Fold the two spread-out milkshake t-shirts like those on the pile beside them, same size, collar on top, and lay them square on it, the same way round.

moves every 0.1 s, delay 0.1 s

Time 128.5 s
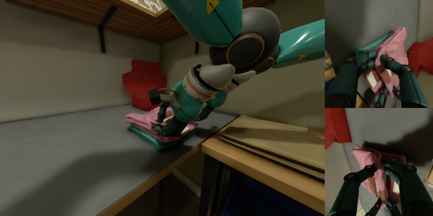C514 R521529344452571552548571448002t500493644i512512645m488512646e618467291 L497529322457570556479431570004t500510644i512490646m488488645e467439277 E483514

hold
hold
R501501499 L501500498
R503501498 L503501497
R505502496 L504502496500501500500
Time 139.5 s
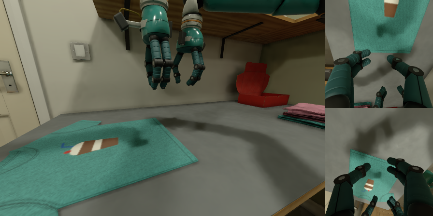C514 R517499347494600507567509427037t500472645i512527647m488527647e589456312 L493499324499599511461489591037t500527645i512473647m488473647e432433278 E483514

B498515506
B499512505
B499509504
B499507503
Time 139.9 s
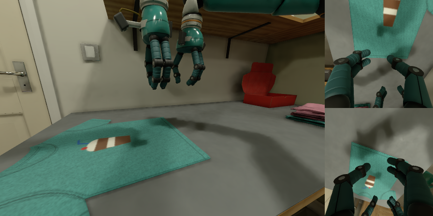C514 R517499347494600507567509427037t500472645i512527647m488527647e588456312 L493499324499599512461489591037t500527645i512473647m488473647e432433278 E483514

B500505502
hold
hold
hold
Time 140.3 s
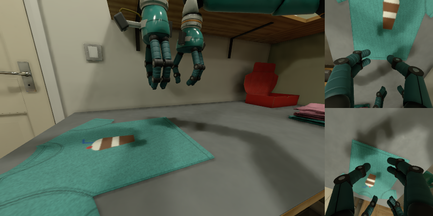C514 R517499347494600507567509427037t500472645i512527647m488527647e588456312 L493499324499599511460489591037t500527645i512473647m488473647e431433278 E483514

hold
hold
hold
hold
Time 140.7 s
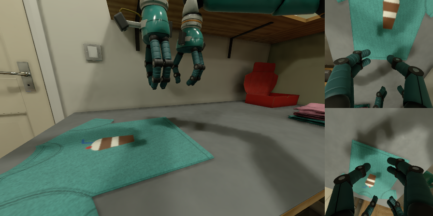C514 R517499347494600507567509427037t500472645i512527647m488527647e587456312 L493499324499599511461489591037t500527645i512473647m488473647e431433278 E483514

hold
E507507
E527527
E552552
E567567
E560560
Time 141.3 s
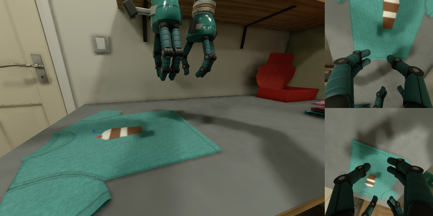C519 R528497345495600507560509421037t500472645i512527647m488527647e595454304 L501497324500599512469489594037t500527645i512473647m488473647e436431284 E488520

hold
hold
hold
hold
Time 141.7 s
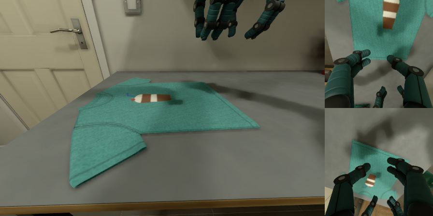C531 R551492337496600508543509410037t500472645i512527647m488527647e608449284 L521492322502599511488489599037t500527645i512473647m488473647e448427296 E500531

hold
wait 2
R500500501t500494500i500506500m500506500 L495500501t500507500i500494500m500494500
R499500502500501500500 L489500503
R498500503499502500500 L482501505499500500500
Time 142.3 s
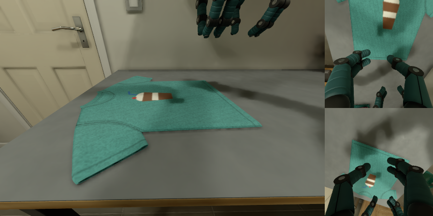C531 R552492337496600508543509410039t500471645i512527647m488528647e608449283 L521492322502599511489489599039t500528645i512472647m488472647e448426296 E500532

R498501504499503500500 L477501506
R498502506499504499500 L472502507499501501500
R497504507499504499500t500499500 L468503509498501501500
R496505508499504500500 L465504511
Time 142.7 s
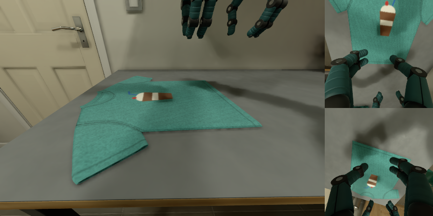C531 R551493339497600507539508408049t500467645i512532647m488533647e607449285 L511493325502599510490490599050t500534645i512467647m488467647e439427297 E500532

R496506508499504500500 L464504512498501500500
R497506508499504499500 L465505512
R497507508500504499500 L466506512498501501500
R496508509500505500500 L467507512
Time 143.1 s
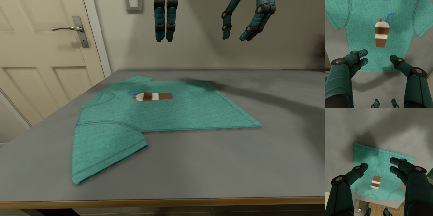C531 R550495342498600505533506406050t500466645i512532647m488533647e603450288 L496495330502600508491492599050t500534645i512467647m488467647e427429297 E500532

R497510509499505500500 L468507513498501501500
R497510509499504499500 L468508513
R496510509499504499500 L469509514499501500500
R495509510499504500500 L470509514499501500500e484504496
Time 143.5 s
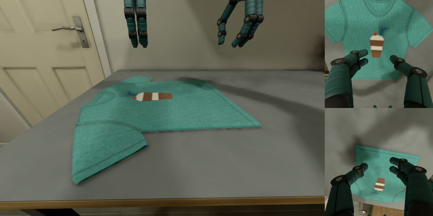C531 R548499346499600505527505404050t500466645i512532647m488533647e600452290 L482498335500600505492495600050t500534645i512467647m488467647e417432295 E500532

R496511510499505500500 L471510514498501501500
R496512510499505500500 L473512514
R496514510499505500500 L473514515499500500500
R495517510499506500500 L474518516499500500500
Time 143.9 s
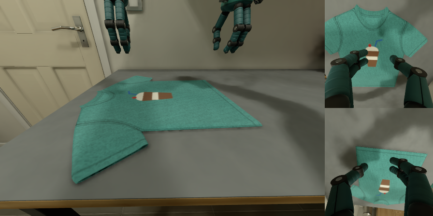C531 R546503350500600503520503402050t500466645i512532647m488533647e596454293 L469502341500600503494497600050t500534645i512467647m488467647e410434294 E500532

R495519511499506500500 L475520517499500500500
R496521511499505500500 L477522516499501500500
R496521510499505500500 L478523516
R496519509499505500500 L482521514
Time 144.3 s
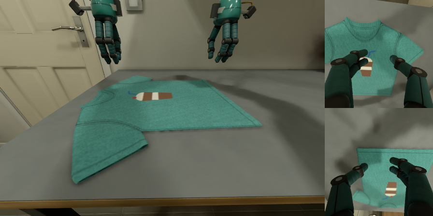C531 R544511355500600501512501401050t500466645i512532647m488533647e591458296 L458511348500600501494499600050t500534645i512467647m488467647e407440294 E500532

R497516508500504500500 L486517511499500500500
R498512506500503500500 L490513508
R498508503 L493509506
R499504501 L496505504
